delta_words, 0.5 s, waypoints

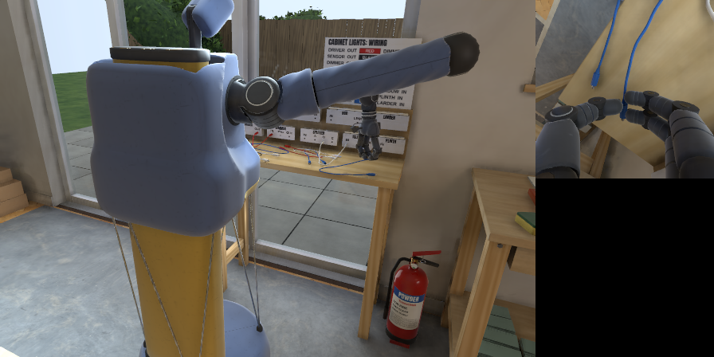R 443 476 1440, 12 99 -6, -25 9 96, 2, tips 0 -14 159, 15 8 160, -15 12 161. Camera 1377, 1 37 93, 100 -1 0

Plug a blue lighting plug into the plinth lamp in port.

R right 52 up 11 away 75 tipaway 3 ccw 35 tipleft 1 close 2t500514491i500489494m500487493
